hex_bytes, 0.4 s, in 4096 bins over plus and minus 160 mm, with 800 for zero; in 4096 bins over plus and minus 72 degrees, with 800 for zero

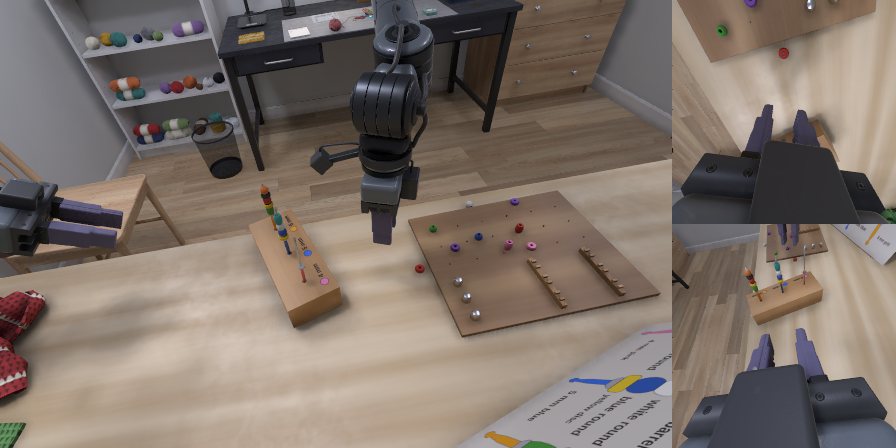R -360 321 348, 83 52 19, 22 0 -98, 30. L 37 402 388, -1 100 0, -28 0 -96, 29. Base. Camera 512, -7 70 71, 99 10 0

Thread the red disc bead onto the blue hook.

800800800800800800ACFA60794AAC7FF80D6A1B1C800800800
